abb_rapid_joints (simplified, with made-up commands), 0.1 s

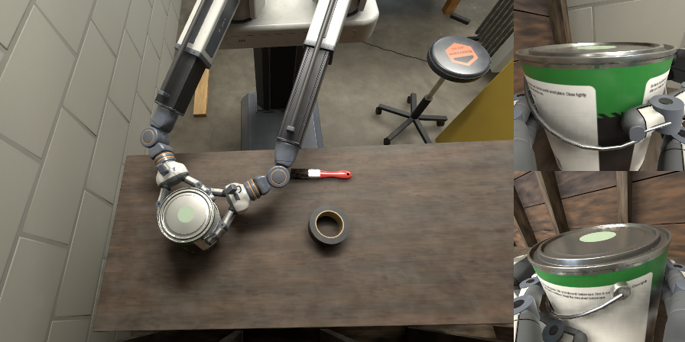R joints 30 68 148 96 -56 -17, 724 -321 112, 88 45 -12, 44 -89 -8, 126, tips 0 -73 146, 12 79 144, -12 80 144. L joints -22 70 256 100 -45 -26, 738 -286 91, 40 -91 -13, -92 -40 -8, 126, tips 0 75 145, 12 -79 144, -12 -76 145. Torso joints 648. Camera 975 -96 885, -42 -3 -91, 2 100 -5
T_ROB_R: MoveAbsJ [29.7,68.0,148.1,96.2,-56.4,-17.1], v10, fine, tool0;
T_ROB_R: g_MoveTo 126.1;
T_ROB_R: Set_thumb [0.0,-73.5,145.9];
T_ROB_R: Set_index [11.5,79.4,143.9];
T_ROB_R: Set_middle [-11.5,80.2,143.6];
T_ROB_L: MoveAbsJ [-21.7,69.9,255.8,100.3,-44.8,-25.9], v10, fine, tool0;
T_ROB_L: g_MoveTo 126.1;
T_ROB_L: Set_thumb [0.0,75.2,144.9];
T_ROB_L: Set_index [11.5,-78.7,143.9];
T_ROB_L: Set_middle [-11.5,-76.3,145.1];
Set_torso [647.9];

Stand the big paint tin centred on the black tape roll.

T_ROB_R: MoveAbsJ [29.1,68.1,149.6,95.7,-57.3,-16.9], v60, fine, tool0;
T_ROB_R: g_MoveTo 121.2;
T_ROB_R: Set_thumb [0.0,-33.5,151.9];
T_ROB_R: Set_index [11.5,59.4,150.9];
T_ROB_R: Set_middle [-11.5,59.2,150.5];
T_ROB_L: MoveAbsJ [-22.2,69.8,258.0,99.9,-46.2,-26.2], v100, fine, tool0;
T_ROB_L: g_MoveTo 120.7;
T_ROB_L: Set_thumb [0.0,43.2,151.2];
T_ROB_L: Set_index [11.5,-49.1,152.1];
T_ROB_L: Set_middle [-11.5,-48.7,151.7];
